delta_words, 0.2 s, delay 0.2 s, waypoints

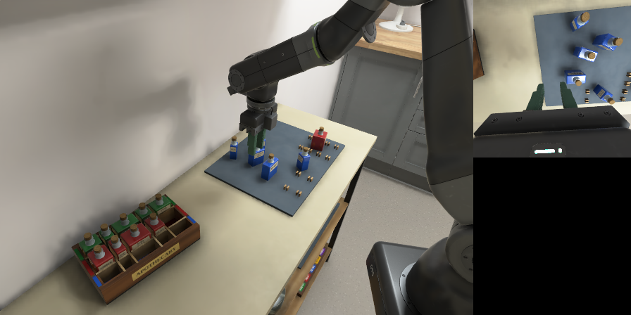R 72 493 692, -1 100 0, 57 1 82, 31. Base. Camera 638, 2 61 79, 100 -4 0

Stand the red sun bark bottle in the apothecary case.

R right 75 away 65 ccw 4 B500500500
